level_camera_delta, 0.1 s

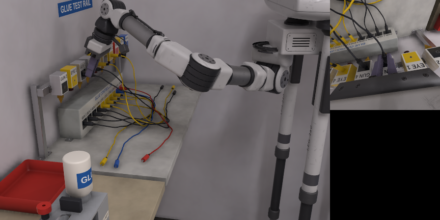R -252 350 1272, -40 91 8, -20 0 -98, 13. Base. Camera 573, 0 36 93, 100 1 0

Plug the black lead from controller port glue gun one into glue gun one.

R491500502501500503488
